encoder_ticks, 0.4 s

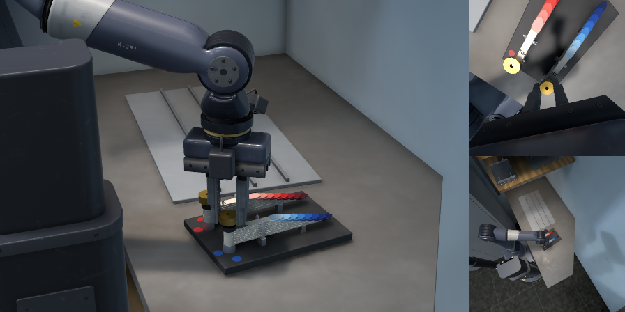R joints 113 -1 109 0 72 -82, -46 -253 855, 0 0 -100, -50 -86 0, 25. Torso joints 293. Base. Camera -954 26 1402, 86 -27 -43, -31 -95 -1
3328,2039,3288,2045,2865,1112,25,293,0,0,2048

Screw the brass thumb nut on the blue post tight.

3327,2036,3288,2046,2865,1666,20,293,0,0,2048
